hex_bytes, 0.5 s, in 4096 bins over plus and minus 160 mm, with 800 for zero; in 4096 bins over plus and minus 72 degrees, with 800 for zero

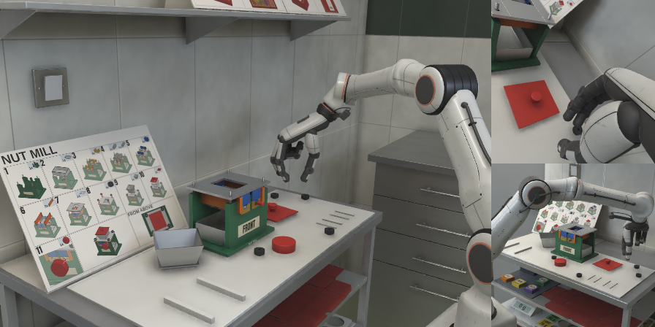R 154 428 1407, -1 100 0, -100 -1 7, 31, tips 21 40 176, 33 92 178, 9 93 177, -14 57 94, -30 55 85. Base. Camera 530, 0 27 96, 100 -2 0

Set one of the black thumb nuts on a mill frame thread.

560643A3B80180A720C51800800800800800800800800800800800800800800800800800800
